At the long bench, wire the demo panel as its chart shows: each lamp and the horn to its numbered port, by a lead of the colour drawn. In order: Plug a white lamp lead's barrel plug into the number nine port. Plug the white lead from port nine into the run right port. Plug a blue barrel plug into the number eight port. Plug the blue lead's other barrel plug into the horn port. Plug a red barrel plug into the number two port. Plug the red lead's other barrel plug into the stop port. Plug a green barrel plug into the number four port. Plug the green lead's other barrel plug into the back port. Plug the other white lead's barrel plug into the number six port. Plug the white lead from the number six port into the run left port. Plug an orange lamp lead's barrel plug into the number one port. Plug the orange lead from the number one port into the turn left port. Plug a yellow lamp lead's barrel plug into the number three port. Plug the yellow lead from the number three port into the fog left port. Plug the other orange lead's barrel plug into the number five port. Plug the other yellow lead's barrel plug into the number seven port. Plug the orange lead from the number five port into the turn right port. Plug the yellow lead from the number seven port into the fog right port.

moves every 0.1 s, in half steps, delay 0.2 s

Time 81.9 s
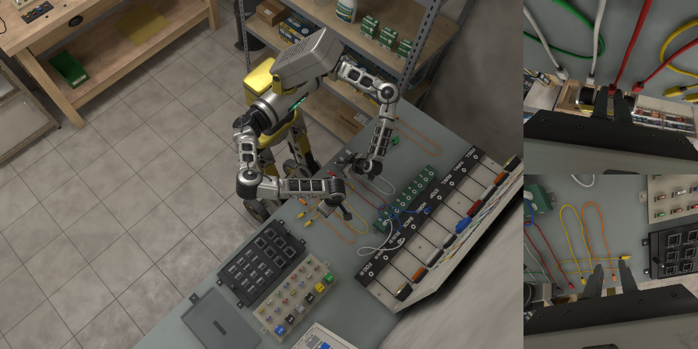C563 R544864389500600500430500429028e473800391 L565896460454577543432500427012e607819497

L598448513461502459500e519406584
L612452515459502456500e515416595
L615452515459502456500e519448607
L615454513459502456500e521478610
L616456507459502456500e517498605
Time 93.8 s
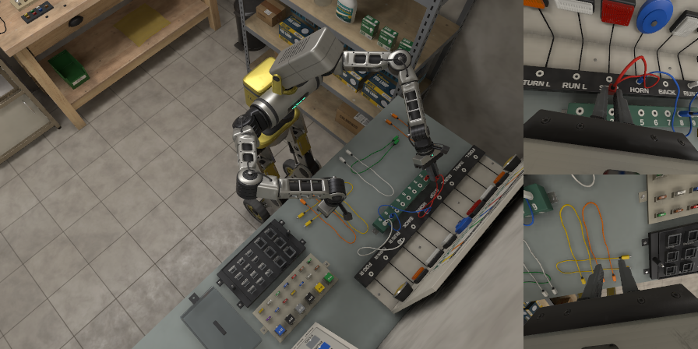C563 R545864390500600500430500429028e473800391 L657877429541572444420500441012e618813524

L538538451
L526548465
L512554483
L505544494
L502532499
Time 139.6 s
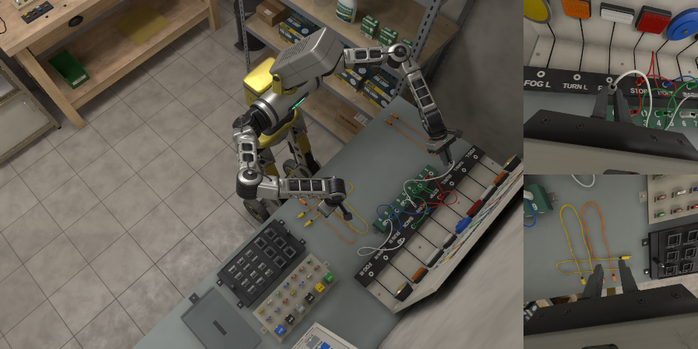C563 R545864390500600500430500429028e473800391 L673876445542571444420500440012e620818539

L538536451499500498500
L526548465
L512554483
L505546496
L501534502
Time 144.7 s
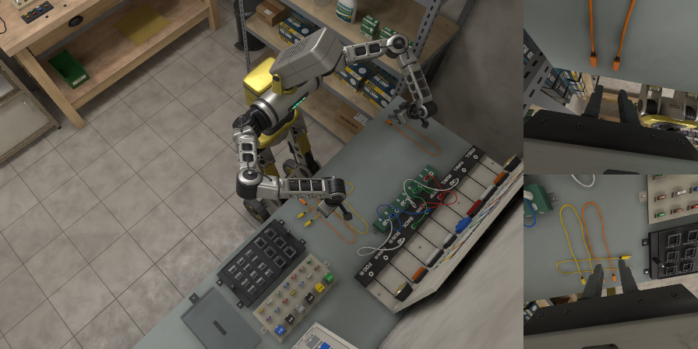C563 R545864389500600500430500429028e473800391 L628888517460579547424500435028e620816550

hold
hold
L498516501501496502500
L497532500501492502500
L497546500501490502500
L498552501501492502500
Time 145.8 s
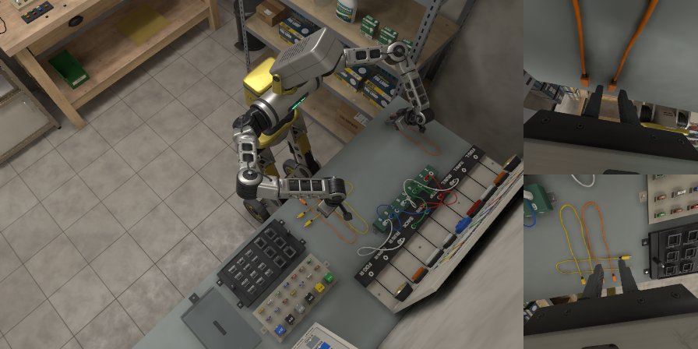C563 R545864390500600500430500429028e473800391 L627902517456578544429500429028e620823547

hold
L502500499500500500472
hold
L500500500
hold
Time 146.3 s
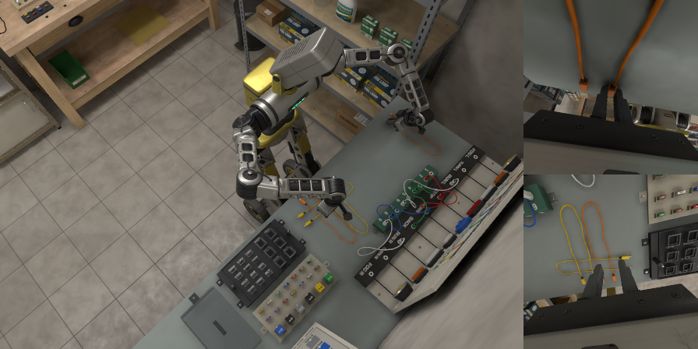C563 R545864389500600500430500429028e473800391 L627903517455578544429500429012e620824547

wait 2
L502484499496500495500
L502464493489500489500
L504444479477500477500
L509432463469500469500
L514434439460500460500
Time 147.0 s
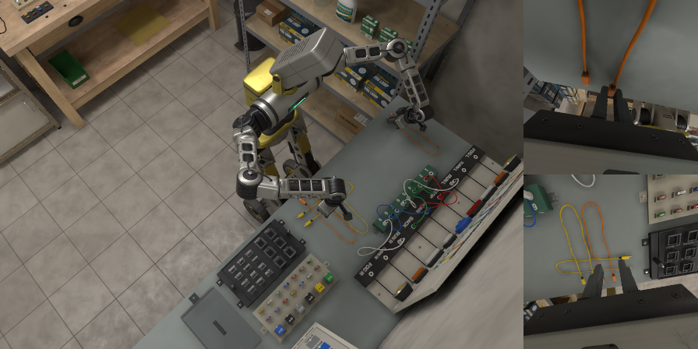C563 R545864390500600500430500429028e473800391 L628896515463585537429500430012e619820554

L515440421455500454500
L516442412452500451500
L520444407450500450500
L527450404450500450500
L535458398450500450500e498492504
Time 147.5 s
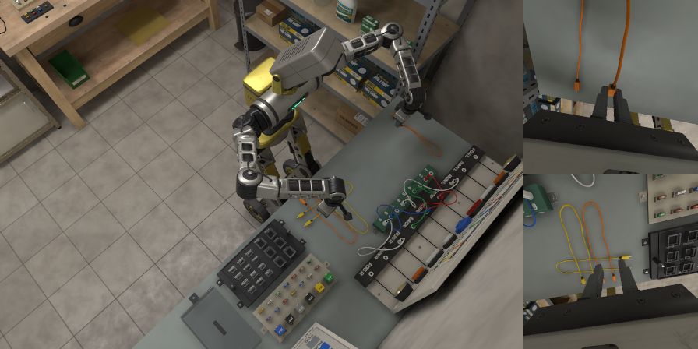C563 R545864390500600500430500429028e473800391 L632879494504600497429500430012e615815566

L549470392450500450500e505496486
L561484388451500452500e511502471
L563502394456502456500
L561514408460502460500
L546520435470500470500
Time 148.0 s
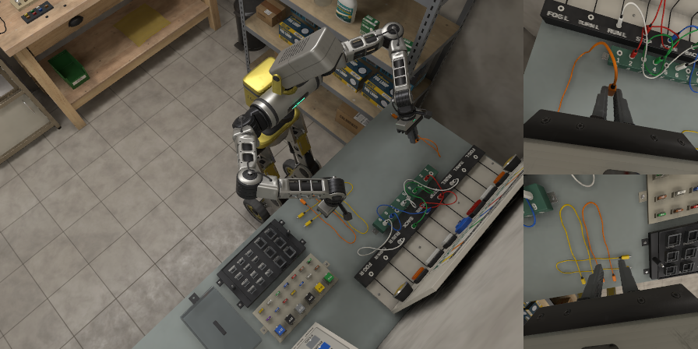C563 R545864389500600500430500429028e473800391 L645873466544578456429500430012e617815561

L532522463482500483500
L517514482493500490500
hold
hold
hold
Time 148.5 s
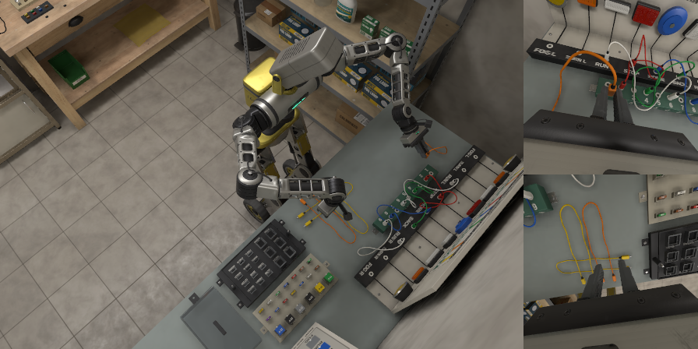C563 R545864389500600500430500429028e473800391 L652876456555562444429500430012e619820555

L516510488500500500500
L533520470e506498462
L543530457
L544536456
L529548473
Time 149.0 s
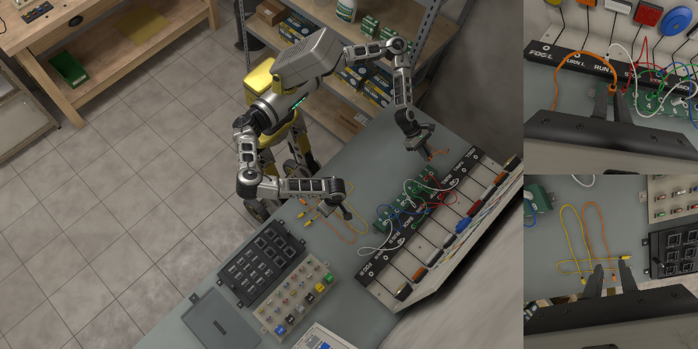C563 R545864389500600500430500429028e473800391 L658880450555562444429500430012e620820548

L513554487
L505546496
L502532499
L500524500
L498522501
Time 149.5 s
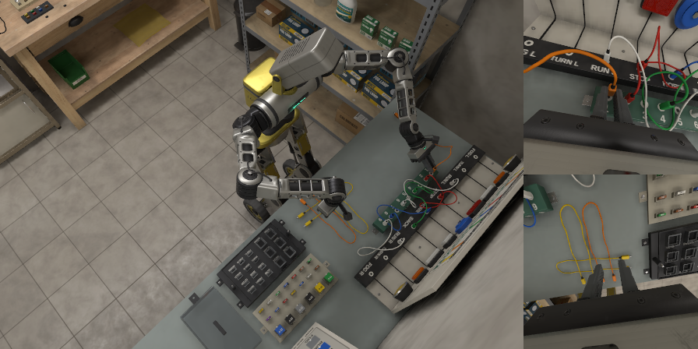C563 R545864389500600500430500429028e473800391 L662891446555562444429500430012e621827541

L498526501e500510493
L500538500e498514491
L500544500501500502500e498518491
L500548500
hold
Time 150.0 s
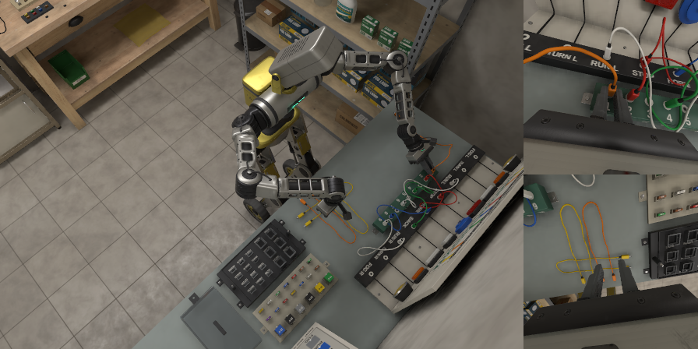C563 R544864390500600500430500429028e473799391 L662895446556560443429500430012e621830540

hold
hold
L498520501
L498500501
L498496501
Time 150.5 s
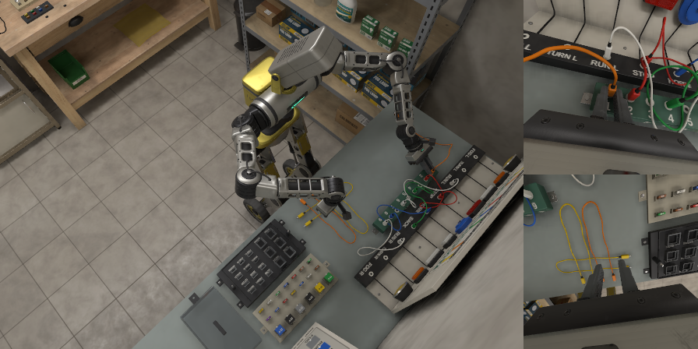C563 R544864390500600500430500429028e473800391 L662895446557560443429500429012e621830541

hold
hold
hold
L498496501500500500510
hold
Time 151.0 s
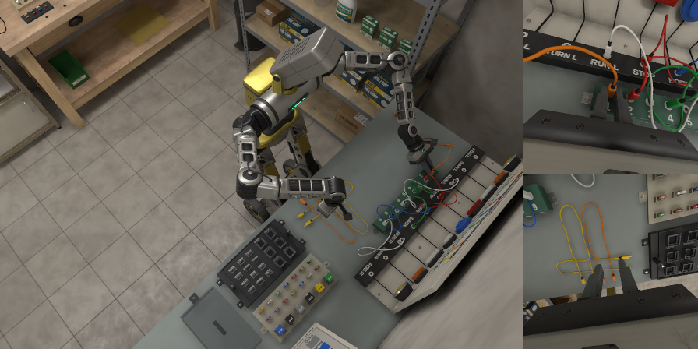C563 R545864389500600500430500429028e473800391 L662895446555562444429500430012e621829540

L498496501
hold
hold
hold
L494494505
L487486513
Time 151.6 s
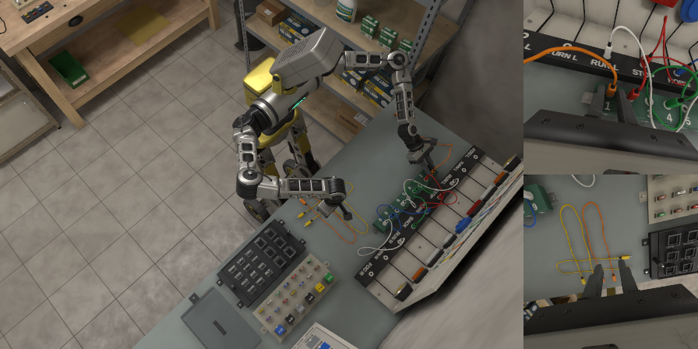C563 R545864390500600500430500429028e473800391 L662894446555562444429500430022e621829541

L475470527
L460454540e497474552
Re500502500 L447440553e491466567
L441434561502500503506
L444440558511500511500
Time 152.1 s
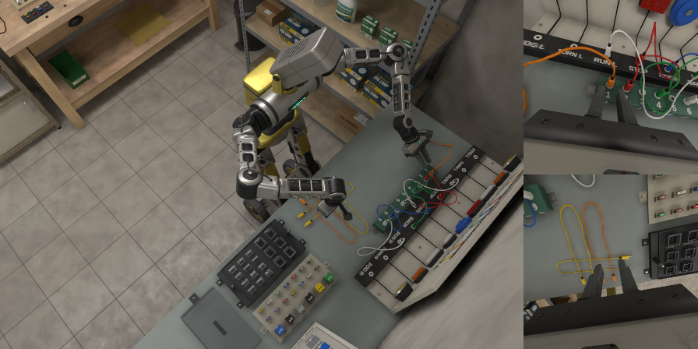C563 R545864390500600500430500429028e473800391 L653885455555562444429500430022e620824552

L450448550520500520500
L459462542533500533500
L466472538542500541500
L469478539547502545500
L471484547549502548500e502460466
